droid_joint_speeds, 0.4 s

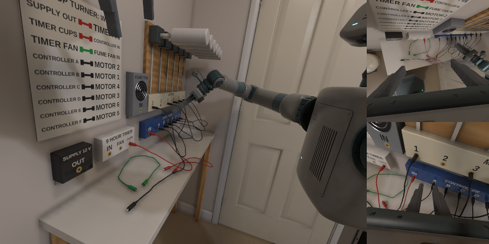R joints 95 64 -81 124 -115 69 51, 657 -298 234, 69 17 -70, 23 -97 0, 26. L joints -31 144 58 81 150 -78 41, 593 162 514, 18 -49 -85, 0 -87 50, 128. Torso joints 653. Base. Camera 337 510 403, 31 -92 -25, -93 -34 10

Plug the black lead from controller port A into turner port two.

[0.14, -0.23, 0.16, 0.03, 0.45, -0.02, -0.34, 0.80, 0.00, 0.00, 0.00, 0.01, 0.00, 0.01, 0.00, 0.00, 0.003, 0.000, 0.000, 0.000]
